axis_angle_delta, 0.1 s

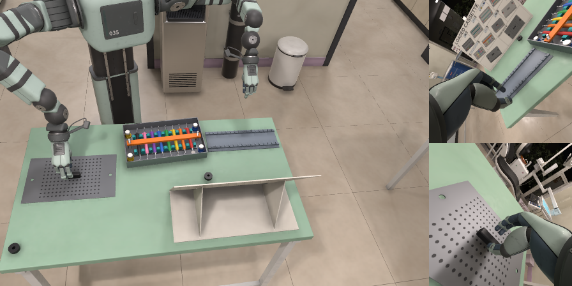R 425 -323 43, 0 0 -100, 94 -35 0, 29, tips 13 18 105, 20 60 105, 5 60 105, -8 34 55. L 418 370 148, 1 1 -100, -94 34 -1, 7, tips 12 -25 105, 13 -53 106, 5 -37 62, -8 -34 55. Base. Camera 1203 -308 1048, -52 38 -77, 48 87 11

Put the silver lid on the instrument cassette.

right position: 0.0 0.0 -1.6; rotation: 0.69 -0.71 -0.13 0.1; gripper: 2.9; thumb: 0.0 -0.1 0.0; index: 0.0 0.0 0.0; middle: 0.0 0.0 0.0; ring: 0.0 0.0 0.0
left position: 0.0 0.0 0.0; gripper: 0.7; thumb: 0.0 0.0 0.0; index: 0.0 0.0 0.0; middle: 0.0 0.0 0.0; ring: 0.0 0.0 -0.1
base: 0.0 0.0 0.0
